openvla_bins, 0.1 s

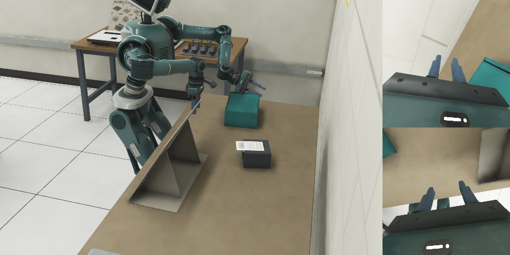R 21 -88 1910, -1 89 46, -26 44 -86, 60. L 341 -175 2022, 86 47 -19, -40 86 30, 26. Base. Camera 1757, 1 -89 -46

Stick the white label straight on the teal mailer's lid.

128 128 128 128 128 128 139 128 128 128 128 128 128 60 127 122 123
